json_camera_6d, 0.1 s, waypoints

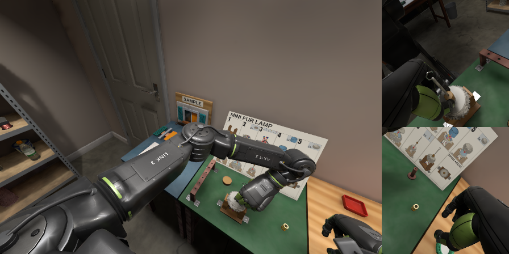R 376 312 364, -1 80 60, 40 -55 73, 14, tips 15 26 124, 15 67 126, 6 44 74, -10 40 66, -21 39 59. L 179 254 489, -16 63 76, 81 -36 46, 4, tips 15 -33 124, 16 -60 125, 7 -44 67, -10 -40 60, -21 -40 54. Base. Camera 636, 0 -80 -61
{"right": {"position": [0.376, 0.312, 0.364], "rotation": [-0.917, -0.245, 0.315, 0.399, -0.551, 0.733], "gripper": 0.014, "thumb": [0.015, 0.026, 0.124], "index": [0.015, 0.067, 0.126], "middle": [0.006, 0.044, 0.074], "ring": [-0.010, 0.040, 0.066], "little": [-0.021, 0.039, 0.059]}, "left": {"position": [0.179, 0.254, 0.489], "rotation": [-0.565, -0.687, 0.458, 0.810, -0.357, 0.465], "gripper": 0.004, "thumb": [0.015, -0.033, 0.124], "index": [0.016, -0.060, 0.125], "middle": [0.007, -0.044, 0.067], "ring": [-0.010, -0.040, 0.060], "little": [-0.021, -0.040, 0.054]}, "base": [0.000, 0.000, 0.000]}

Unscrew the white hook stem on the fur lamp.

{"right": {"position": [0.375, 0.311, 0.364], "rotation": [-0.917, -0.244, 0.316, 0.399, -0.551, 0.732], "gripper": 0.014, "thumb": [0.015, 0.026, 0.124], "index": [0.014, 0.068, 0.126], "middle": [0.006, 0.044, 0.074], "ring": [-0.010, 0.040, 0.066], "little": [-0.021, 0.039, 0.060]}, "left": {"position": [0.179, 0.254, 0.491], "rotation": [-0.887, -0.440, 0.141, 0.394, -0.560, 0.728], "gripper": 0.000, "thumb": [0.016, -0.047, 0.120], "index": [0.018, -0.046, 0.121], "middle": [0.007, -0.044, 0.064], "ring": [-0.010, -0.041, 0.058], "little": [-0.021, -0.041, 0.052]}, "base": [0.000, 0.000, 0.000]}
